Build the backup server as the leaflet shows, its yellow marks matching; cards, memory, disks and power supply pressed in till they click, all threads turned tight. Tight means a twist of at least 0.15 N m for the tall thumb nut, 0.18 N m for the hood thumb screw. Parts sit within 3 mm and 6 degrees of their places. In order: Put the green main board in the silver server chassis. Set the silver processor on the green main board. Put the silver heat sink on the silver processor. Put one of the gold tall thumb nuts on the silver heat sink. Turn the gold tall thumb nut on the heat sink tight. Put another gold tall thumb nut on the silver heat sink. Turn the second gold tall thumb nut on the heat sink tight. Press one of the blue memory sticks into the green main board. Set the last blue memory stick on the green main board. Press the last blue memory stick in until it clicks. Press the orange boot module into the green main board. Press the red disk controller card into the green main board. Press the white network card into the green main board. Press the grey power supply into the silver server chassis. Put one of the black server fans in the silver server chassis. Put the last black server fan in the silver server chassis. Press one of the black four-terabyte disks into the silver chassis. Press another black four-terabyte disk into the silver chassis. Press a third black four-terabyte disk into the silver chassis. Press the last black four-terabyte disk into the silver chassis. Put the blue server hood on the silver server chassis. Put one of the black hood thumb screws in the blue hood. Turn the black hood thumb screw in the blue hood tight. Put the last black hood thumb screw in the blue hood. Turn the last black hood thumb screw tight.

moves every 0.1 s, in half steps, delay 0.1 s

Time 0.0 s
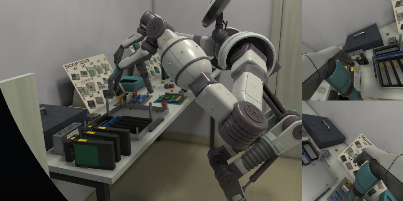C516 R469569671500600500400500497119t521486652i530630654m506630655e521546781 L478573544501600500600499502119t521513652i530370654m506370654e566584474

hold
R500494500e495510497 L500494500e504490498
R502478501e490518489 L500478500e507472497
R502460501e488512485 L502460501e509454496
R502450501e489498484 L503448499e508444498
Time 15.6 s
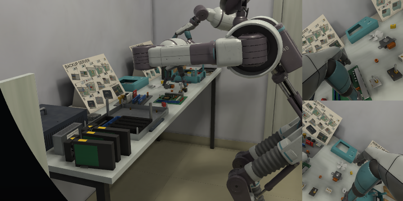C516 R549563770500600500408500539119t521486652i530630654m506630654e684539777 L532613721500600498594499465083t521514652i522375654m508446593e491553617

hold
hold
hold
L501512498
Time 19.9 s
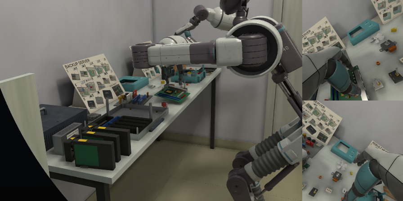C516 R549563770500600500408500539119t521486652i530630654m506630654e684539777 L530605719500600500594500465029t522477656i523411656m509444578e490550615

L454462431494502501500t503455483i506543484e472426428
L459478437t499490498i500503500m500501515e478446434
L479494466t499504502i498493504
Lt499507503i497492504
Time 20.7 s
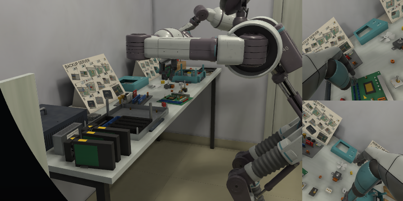C516 R549563770500600500408500539119t521486652i530630654m506630654e684539777 L522598707499600498593500464000t522455653i524429655m509445593e484538601

Lt500501500i500502500
L508506505500502500500t500506500i499494500
L520512513500506500500t500510500i499490500
L538522522500510500500t500511500i499487500
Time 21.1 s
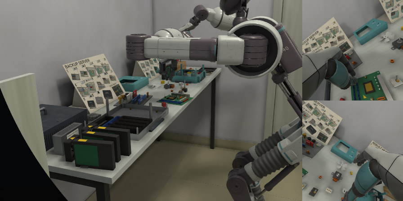C516 R549563770500600500408500539119t521486652i530630654m506630654e683539777 L523599707499600498593500463000t522456653i524429655m509445593e484538602

L550528529503514499500t500512500i499488500
L560538535503516499500t500512500i498489500e515520545
L565542536501516498500t500512500i498489500e517520548
L553546528501514498500t500511500i498489500e514526537
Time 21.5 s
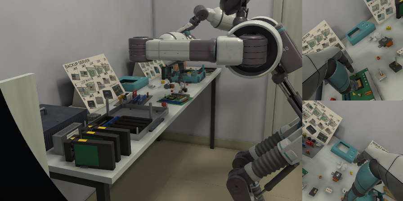C516 R549563770500600500408500539119t521486652i530630654m506630654e683539777 L534606713500600499589500454020t521470653i523414655m509445593e487542609

L535548520503510499500t500511500i499489499e511530524
L514544508t500511500i500489499e505526510
L505536503t500512500i500489500
L500522500t500512500i500489500
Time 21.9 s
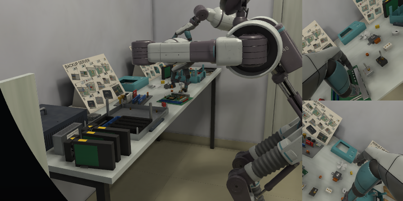C516 R549563770500600500408500539119t521486652i530630654m506630654e683539777 L540615717500600499586500449040t521483653i521400654m509445593e489547615

L500510500t500512500i500489500
Lt500511500i500489500
Lt500511500i500489500
Lt500511500i500489500
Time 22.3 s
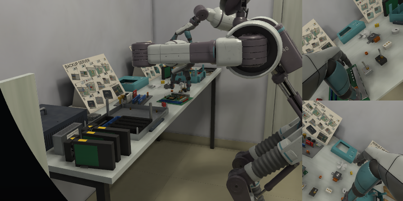C516 R549563770500600500408500539119t521486652i530630654m506630654e683539777 L541617717500600500586500449062t521498653i521386655m509445593e489549615

Lt500511499i500490499
Lt500511498i500490498
hold
Lt500504499
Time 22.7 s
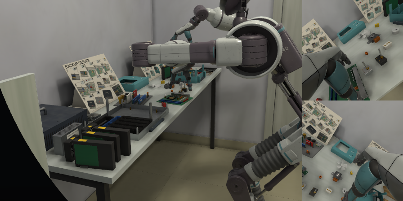C516 R549563770500600500408500539119t521486652i530630654m506630654e683539777 L541617717500600500586500449083t521512652i521372653m509445593e489549615

hold
hold
hold
hold
hold
hold
hold
hold
hold
hold
hold
hold
hold
hold
hold
hold
hold
hold
hold
hold
L501500498
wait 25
L502514501
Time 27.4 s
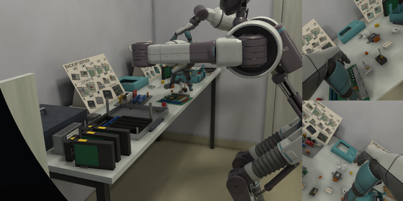C516 R549563770500600500408500539119t521486652i530630654m506630654e683539777 L541617717500600500586500449086t521514652i521370653m509445593e489549615

L501526503
L501536503498502499500
L499536502e503516502
L501534498500500500500e503514502
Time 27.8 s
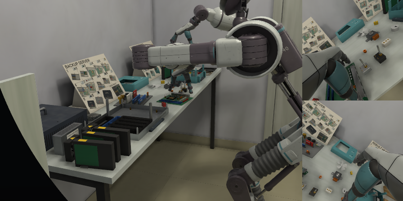C516 R549563770500600500408500539119t521486652i530630654m506630654e683539777 L541622717500600499585499448086t521514652i521370653m509445593e490552615

L501526498e502512501
L502514501
L500506500
hold
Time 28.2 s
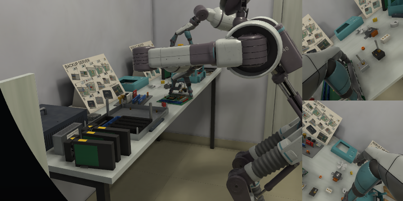C516 R549563770500600500408500539119t521486652i530630654m506630654e683539777 L541627717500600499586499448086t521514652i521370652m509445593e490554616

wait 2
Li500501500
hold
Lt500491501
Lt500490501
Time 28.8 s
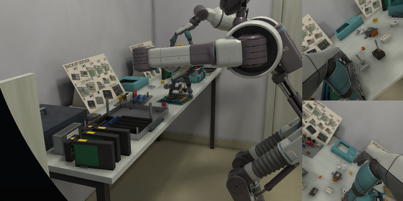C516 R549563770500600500408500539119t521486652i530630654m506630654e683539777 L541627717500600499586499448085t521514652i521371653m509445593e490554616

Lt500495502i500506502
Lt500487503i501522505m500500498
Lt500473504i501536506m500501496
Lt501457503i502544504
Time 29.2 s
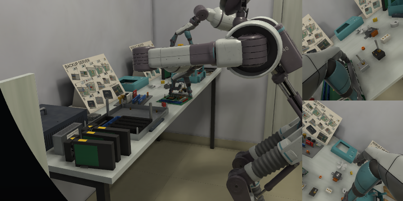C516 R549563770500600500408500539119t521486652i530630654m506630654e683539777 L541627717500600499586499448082t521511653i521372653m509445593e490554616

Lm500500496
Lm500500496
Li502542503m500500496
Lm500500496
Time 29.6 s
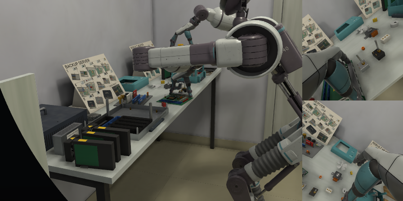C516 R549563770500600500408500539119t521486652i530630654m506630654e683539777 L541627717500600499586500448079t521510653i521374654m509446587e490554616

hold
L500494500t502458503m500500496
L500476500
L500456500m500500496
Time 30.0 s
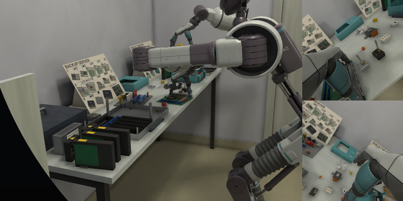C516 R549563770500600500408500539119t521486652i530630654m506630654e683539777 L541626717500600499586499448079t521510653i521374654m509446583e490554616

L500440500e497464498
L498426499m500499498e497454498
L496412495e496450495
L486412482e491448480
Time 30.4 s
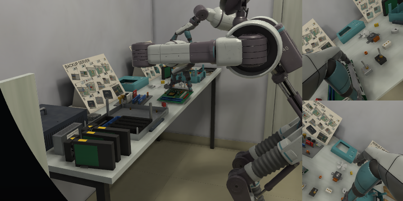C516 R549563770500600500408500539119t521486652i530630654m506630654e684539777 L541615717500600500586500448080t522510653i521374654m509446579e489548615

L468426461496498502500e481452455
L449448442494496501500e478462437
L440468430494496501500e476474421
L438480426494496501500e478478415
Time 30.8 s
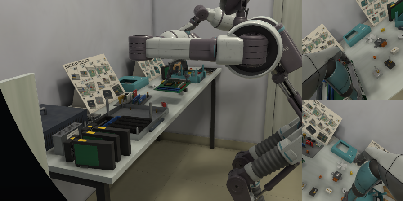C516 R549563770500600500408500539119t521486652i530630654m506630654e684539777 L535600710499600498586500450080t522510653i521374654m509445579e486539606

L438486426493496503500e480482415
L438490426493494503500t499458502m500499500e483488414
L438492426493494503500e485488411
L436494425493496503500e491488412
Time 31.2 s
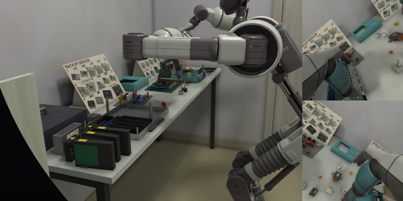C516 R549563770500600500408500539119t521486652i530630654m506630654e684539777 L522597694498600495588499452080t522510653i521374654m509445579e481536588

L436492425493496503500e494490409
L437490423493494503500e499488412
L439492424493494503500e501488411
L438490426e506490407
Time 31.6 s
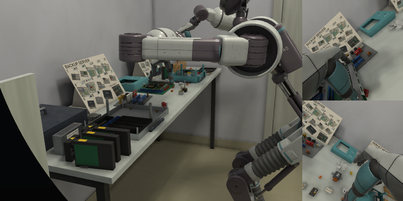C516 R549563770500600500408500539119t521486652i530630654m506630654e684539777 L508596678497600492589499455080t522510653i521374654m509444579e480534568

L438494426493496503500e509490411
L436498425493494503500e512492413
L438506426493494503500e514500414
L444526432493496503500e514512421
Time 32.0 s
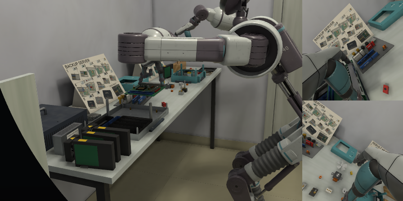C516 R549563770500600500408500539119t521486652i530630654m506630654e684539777 L495595663496599489591499458080t522510653i521374654m509444579e481532549

L456548446e513524442
L469568466496498502500e506534464
L486580484e500542488
L497574498e497540501
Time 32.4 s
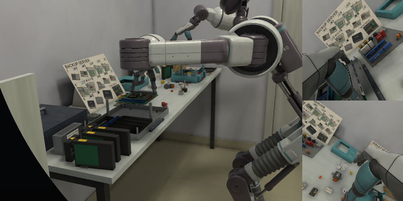C516 R549563770500600500408500539119t521486652i530630654m506630654e684538777 L485605651495599486592499460080t522510653i521374654m509444579e484537536

L502554501e498528503
L502534501e498516503
L502514501e498504503
hold
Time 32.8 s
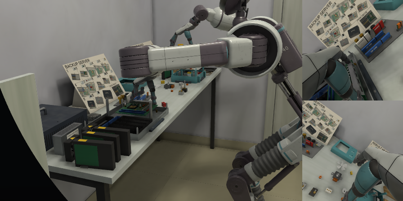C516 R549563770500600500408500539119t521486652i530630654m506630654e683539777 L485617651495599485592499461080t522510653i521374654m509444579e484544536

hold
hold
L501500498
L500504500
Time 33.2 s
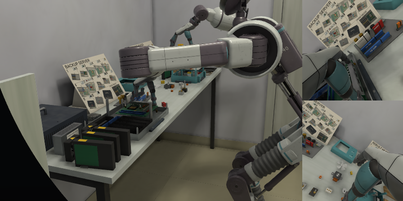C516 R549563770500600500408500539119t521486652i530630654m506630654e683539777 L485618651495599486592499461080t522510653i521374654m509444579e484544537

L500510500497500501500
L500510500496500502500
L500510500
L502510501
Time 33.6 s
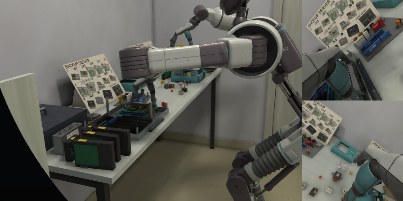C516 R549563770500600500408500539119t521486652i530630654m506630654e683539777 L485619651494599484592499461080t522510653i521374654m509444579e483545537

L502510501
L500508500
L500508500
L500510500t498458502i503541503
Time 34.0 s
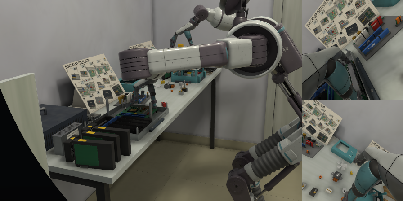C516 R549563770500600500408500539119t521486652i530630654m506630654e683539777 L485622651494599484592499461080t522510653i521374654m509444579e483546538

L500510500
L500508500
hold
hold
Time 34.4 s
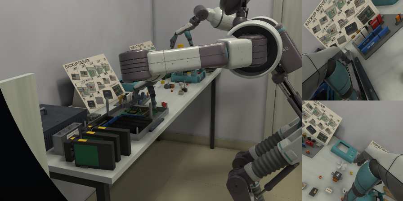C516 R549563770500600500408500539119t521486652i530630654m506630654e683539777 L485624651494599484592500461080t521510653i522375654m509444579e483548538

L500498500
Lt501457503
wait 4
L500500500500500500500t500479503i500520503
Lt500499500i500501500
Lt500501500i500499500
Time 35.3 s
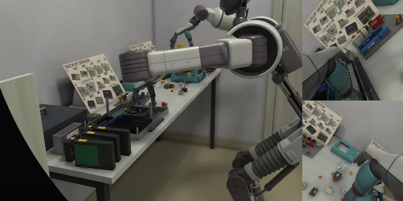C516 R549563770500600500408500539119t521486652i530630654m506630654e683539777 L485624651494599485592500461081t520510652i522374654m509444579e483548538

hold
Li500500501
Lt500499500i501500500
Lt500503499i500497499m500500501
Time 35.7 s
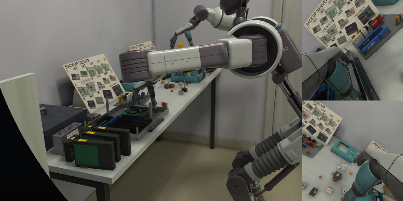C516 R549563770500600500408500539119t521486652i530630654m506630654e683539777 L485624651494599485592500461085t520513652i522371653m509444579e483548538

Lt501503499m500501506
Lm500502509
Lt501500500i500499499m500502509
Li500501500m500500507
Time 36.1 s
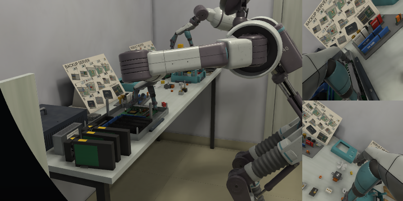C516 R549563770500600500408500539119t521486652i530630654m506630654e683539777 L485624651494599484592500461088t521515651i522369652m509446586e483548538

Lt501499500m500500505
Lt500499501
Lm500500502
hold
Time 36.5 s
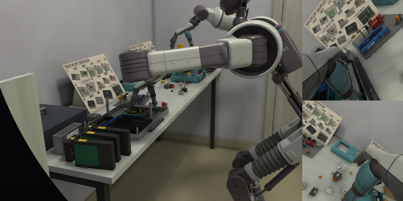C516 R549563770500600500408500539119t521486652i530630654m506630654e683539777 L485624651494599484592500461086t521514652i522370652m509446592e483548538

hold
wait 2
L500494500
L500484500
L500472500
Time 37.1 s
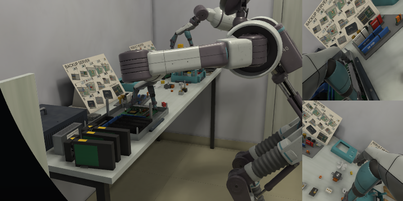C516 R549563770500600500408500539119t521486652i530630654m506630654e683539777 L485623651494599484592500461086t521514652i522370652m509446593e483548538

L500466500
L500464500
L500466500
L500476500e499480497
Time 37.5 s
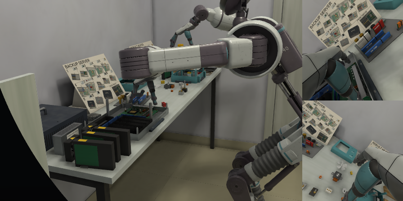C516 R549563770500600500408500539119t521486652i530630654m506630654e683539777 L485616651493599485592500461085t521514652i522370652m509446593e483545537

hold
hold
hold
L500500500
hold
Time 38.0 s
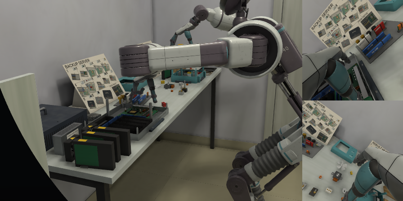C516 R549563770500600500408500539119t521486652i530630654m506630654e683539777 L485614651494599484592500461085t521514652i522370652m509446593e483543537

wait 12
Ri499500500m500494500
Ri496500500m500465495
Ri494500499m501436471
Ri493500499m502437449
Rm503462447
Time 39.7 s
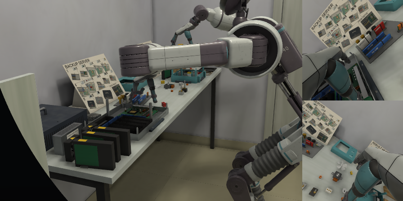C516 R549563770500600500408500539104t521486652i526629653m506593647e683539777 L485614651494599484592500461085t521514652i522370652m509446593e483543537

Rm502487467
hold
Rm500499496
hold
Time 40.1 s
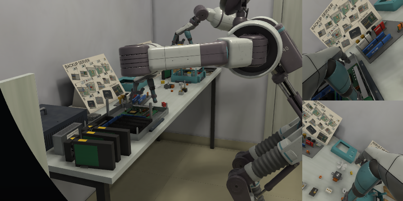C516 R549563770500600500408500539086t521486652i522630652m509555594e683539777 L485614651494599484592500461085t521514652i522370652m509446593e483543537

hold
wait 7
R484510492t500501500i500492502 L498484492
R463522484500498500500t500504501i500488502 L494466480501500498500
R438534471t500507501i500486501 L488454455
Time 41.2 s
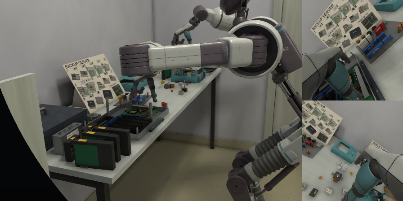C516 R547565769500600500408500539083t522487652i522625654m508554593e683539778 L485612650494599484592500461085t521514652i522370652m509446593e484542536

R422542463500498500500t500510501i500489500 L481454432504500498500e531476416
R412548456500496500500t500511500i500490500 L478454415506500499500e544478393
R409550457501496503500t500511500i500490500 L474456406506500499500e554482383
R407552456501496503500t500510500i500489494 L476462402504500498500e563486381
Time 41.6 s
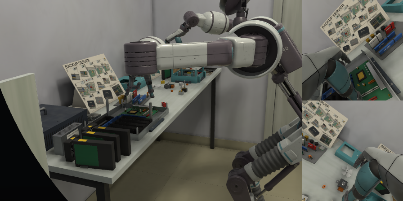C516 R531574762501600500407501536063t522499653i522610654m508554593e668539782 L481602635494599487592500461085t521514652i522370652m509446593e489538520

R407552456t500510500i501489488 L474462401504500498500
R407550456502496501500t500510498i502490484 L473464403505500496500
R407554456t500511492i501497492 L474468401505500496500
R407552456501496503500t502512484i502497493 L474464401504500498500
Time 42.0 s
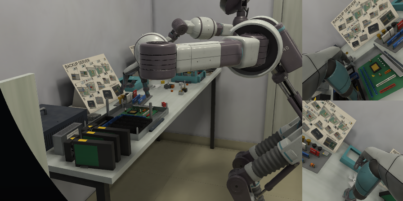C516 R511585753500600500406500534042t522512652i523594640m508554593e647540785 L475594615497600491592499460085t521514652i522370652m509446593e503536496

R406550458t502510483i501497496e403514496 L474464401504500498500
R406550458501496503500t501504490i501497496e404514492 L475464404506500499500e587500418
R406550458t500502496i500501500e398518486 L474464401506500499500
R407552456502496501500t500503500i500496499m500500499e405520483 L474464401504500498500
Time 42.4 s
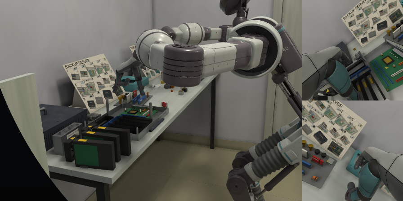C516 R492595744500600500405500532029t524523635i525591635m508554593e626544784 L470587595498600494592500460085t521514652i522370652m509446593e521537477

R407552456501496503500t500500499i500500499m500499500 L474466401505498496500
R408550459t500500501i500499500m500499500 L473464403
R413558462501498503500t501500498i500502500m500500501 L475466404504500498500
R428558469t500500498m500501500 L478468415506500499500
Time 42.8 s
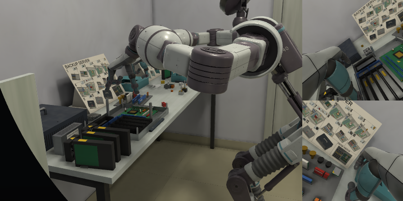C516 R473606735500600500404500530028t524524635i525591635m508554593e605548780 L464580575500600497592499461085t521514652i522370652m509446593e539539464

R447560476501498503500e448524477 L482474427504500498500
R472552487 L487482445
R492542497 L490486463503500499500
R501526503 L495492482
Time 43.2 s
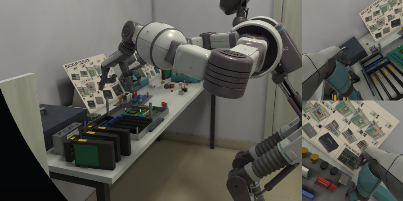C516 R463618730499600500404499528028t524525633i525592635m508555593e593554775 L461575561501600500592499460085t521514652i522370652m509446593e550540458

L499498494
hold
L500502500
hold
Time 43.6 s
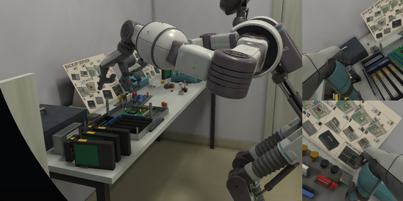C516 R463620731498600500404498528028t524525633i525592635m508555593e594555775 L460574560501600501592499460085t521514652i522370652m509446593e552540458

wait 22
R502512501501500498500
R503526502
R502538501
R502538501
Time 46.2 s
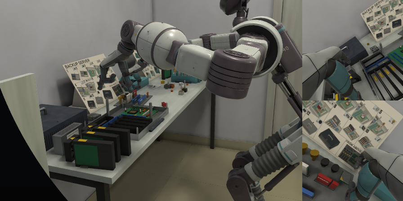C516 R464622731499600500404499528028t524525633i525592635m508555593e594556775 L460574560501600501592500460085t521514652i522370652m509446593e552540458

R500534500e498508499
R500526500
R500514500
hold
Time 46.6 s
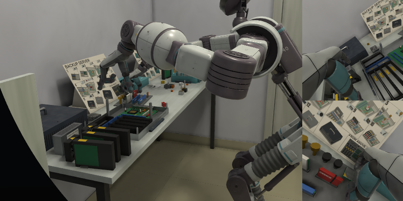C516 R464629731499600500404499528028t524525633i525592635m508555593e593559774 L460574560501600501592499460085t521514652i522370652m509446593e552541458

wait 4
Rt500501500i500499500
Rt500505500i500495500
hold
Rt500504500i500495500
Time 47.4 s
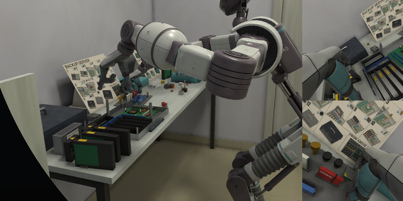C516 R464630731499600500404499528026t524526633i525590635m508555593e593559774 L460574560501600501592499460085t521514652i522370652m509446593e552541458

Rt500503500i500495500
Ri500495500
Rt500502500i500495500
Rt500503500i500495500
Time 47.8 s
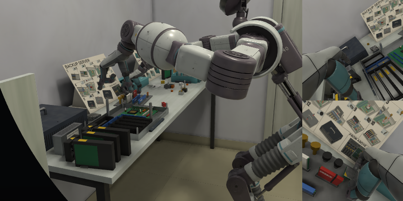C516 R464630731499600500404499528018t524531633i525584635m508555593e593559774 L460574560501600501592499460085t521514652i522370652m509446593e552541458

Rt500499500i500499500
Rt501502499i501498499m500500497
Rt501503499i501497498m500499496
Rt501505498i501495498
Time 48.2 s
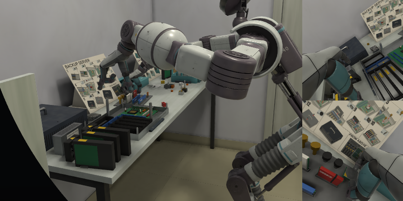C516 R464630731499600500404499528018t524530633i526582636m508555592e593559774 L460574560501600501592499460085t521514652i522370652m509446593e552541458

Rm500500496
Rm500500496
Rt499503499m500500496
Rm500500496
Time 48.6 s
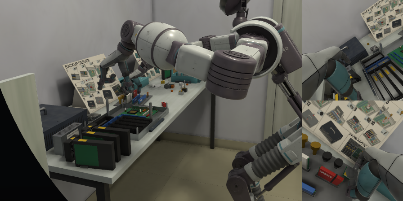C516 R464630731499600500404499528016t525532633i526582635m508554587e593559774 L460574560501600501592499460085t521514652i522370652m509446593e552541458

Rm500500496
Rm500500496
Rm500500497
Rt499501500i500496499m500501499
